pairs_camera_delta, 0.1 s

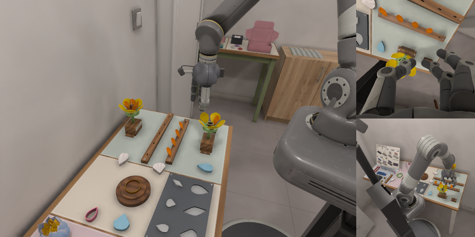R 95 -55 831, -4 82 57, -2 -57 82, 12, tips 0 -11 175, 30 60 178, 0 25 178, -30 60 178. Camera 602, 5 -82 -57

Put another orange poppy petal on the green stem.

position x=-24 y=-2 z=+16 rotation rx=+1.1 ry=-19.8 rz=-13.6 thumb thumb_x=+0 thumb_y=+0 thumb_z=+0 index index_x=+0 index_y=+0 index_z=+0 middle middle_x=+0 middle_y=+0 middle_z=+0 ring ring_x=+0 ring_y=+0 ring_z=+0
